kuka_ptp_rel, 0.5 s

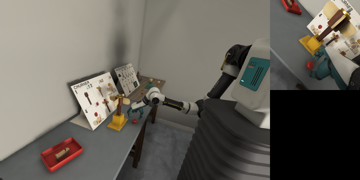R joints 5 6 97 5 -65 2, 477 -268 48, 0 0 -100, 100 -2 0, 48, tips 15 15 125, 23 78 126, 6 78 125, -10 40 66, -21 39 60. Torso joints 443. Base. Camera 475 472 563, 3 -92 -38, -99 -8 11

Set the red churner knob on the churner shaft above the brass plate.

PTP_REL {A1 -0.18, A2 -0.51, A3 -5.34, A4 -0.27, A5 5.50, A6 -0.51}
GRIP(38.4)
SET_thumb({thumb_x -1.0, thumb_y 4.4, thumb_z -0.5})
SET_index({index_x 0.0, index_y -3.6, index_z -0.5})
SET_middle({middle_x 0.0, middle_y -1.3, middle_z 0.3})
SET_ring({ring_x 0.1, ring_y -0.3, ring_z -0.1})
SET_little({little_x -0.1, little_y -0.1, little_z 1.1})
